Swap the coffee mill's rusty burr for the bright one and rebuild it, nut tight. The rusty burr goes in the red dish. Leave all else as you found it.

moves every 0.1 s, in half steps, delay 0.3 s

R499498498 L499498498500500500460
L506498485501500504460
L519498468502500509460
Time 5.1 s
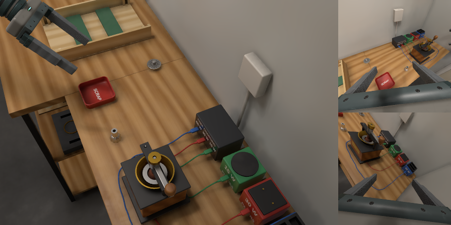C554 R512667276555563554583458463128e394647223 L446652408574565483495481402128e326566441

L540498442504500518460
L557500418505500526460
L568500400508500533484
L572498391509500536500
L572496391509500537500
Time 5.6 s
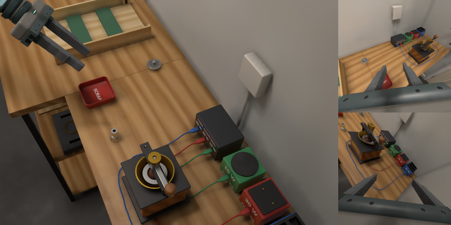C554 R511667276555563554583458464128e394647223 L451652402570570484496482402048e330569441

L572496393509500537500
L570496392509500537500
L570496392509500536500
L570496392509500536500
L572496393509498536500
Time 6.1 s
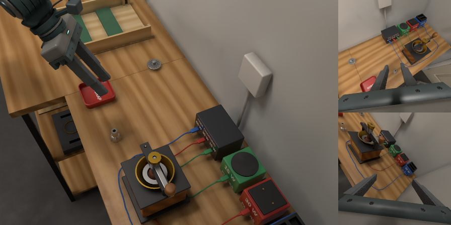C554 R512667276555563554583458463128e394647223 L467652379548587489500487401043e361586436

L571494395509498536500
L570494392507498535500
L569494394507500535500
L569494394507500535500e645486365
L559504410507500529500
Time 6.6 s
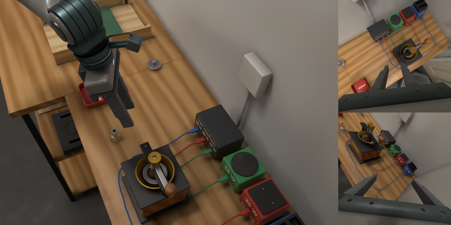C554 R512667276555563554583458463128e394647223 L483652356523597495503494400043e400592419

L540524434505500520500
L520530464503500511500
L508520486
L501506498
R498498501
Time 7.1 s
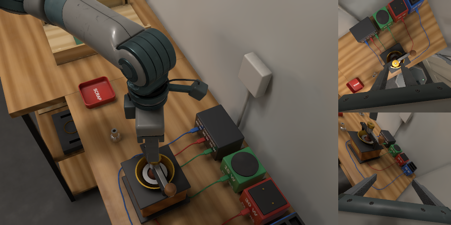C554 R512667276555563554583458463128e394647223 L496654337501600500504500400043e428590393

hold
hold
hold
hold
hold
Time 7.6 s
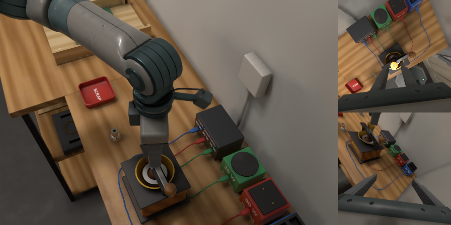C554 R512667276555563554583458463128e394647223 L496656336500600500504500400043e430590389

hold
L496496501
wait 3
L496518501
L495536503500498500500
L493546502
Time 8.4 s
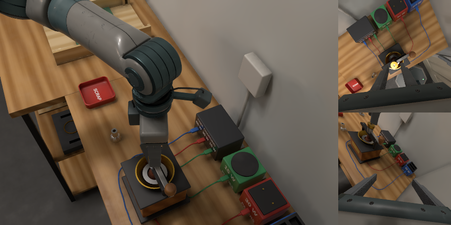C554 R512667276555563554583458463128e394647223 L496655336500600500504500400043e430590390

L496536501
L498520499
hold
hold
hold
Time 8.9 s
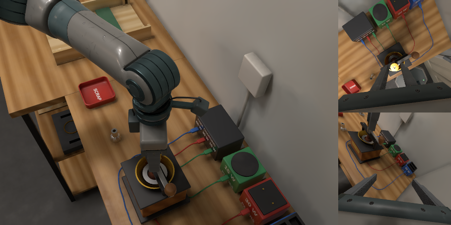C554 R512667276555563554583458463128e394647223 L496663336500600500505500400043e429593389

L498498501500500500460
L498498501500500500460
L498498501500500500472
hold
L498498499500486500500
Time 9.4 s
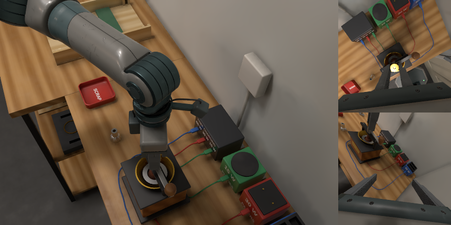C554 R512667276555563554583458463128e394647223 L496663336500600500505500400027e429594389

L498498499500460500500
L498498499500424500500
L498498499500394500500
L498496499500374500500
L498496501500364500500
L498496501500362500500
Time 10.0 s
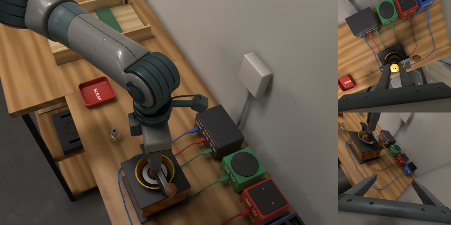C554 R512667276555563554583458463128e394647223 L496663336500600500525500403027e428595388

L498496501500362500500
L498496501500362500500
L496496501500362500500
L496496501502362501500
L496496501502362501500e484542450
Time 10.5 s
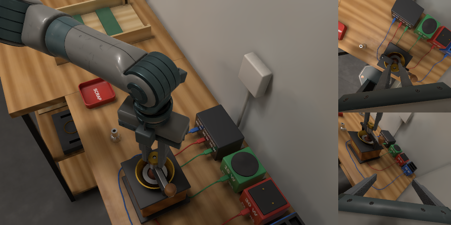C554 R512667276555563554583458463128e394647223 L496663336500600500594500467027e425603383

L496496501500362500500
L496496501500362500500
L496496501500362500500
L494496500500362500500
L494496500500362500500
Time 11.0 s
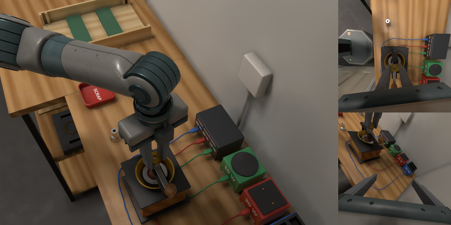C554 R512667276555563554583458463128e394647223 L496663336500600500576500565027e421612374

L494496500500362500500
L494496500500362500500
L494496500500362500500
L494496498500362500500
L494496498500362500500e498510437
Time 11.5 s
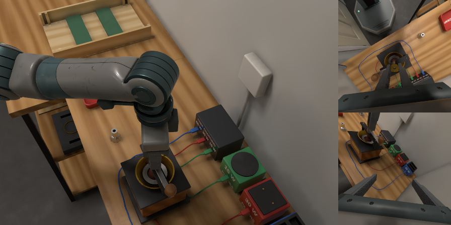C554 R512667276555563554583458463128e394647223 L496663336500600500482500598027e418620361

L494496498500362500500e500504463
L494496498500362500500e502498486
L494496498500372500500e503498497
L494496498500390500500e504496501
L496496499500422500500e504498501
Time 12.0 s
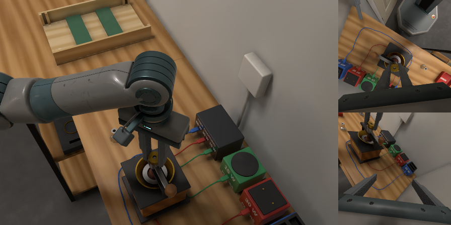C554 R512667276555563554583458463128e394647223 L496663337500600500406500534027e416624347

L496498499500458500500
L496498499500484500500
hold
hold
hold
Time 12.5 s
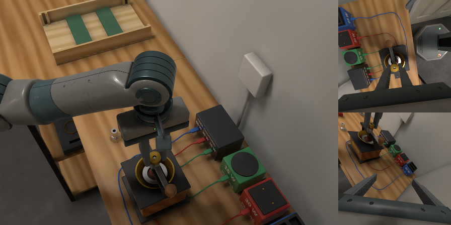C554 R512667276555563554583458463128e394647223 L496663337500600500408500462027e416624346

L496498499500502500516
hold
hold
hold
L500496500500524500500
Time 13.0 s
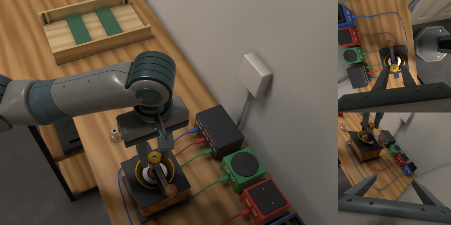C554 R512667276555563554583458463128e394647223 L496663337500600500408500460043e416624346

L500496500500564500500
L498496499500602500500e509484560
L498498501500622500500
L496500501498626499500
L498498501498628501500
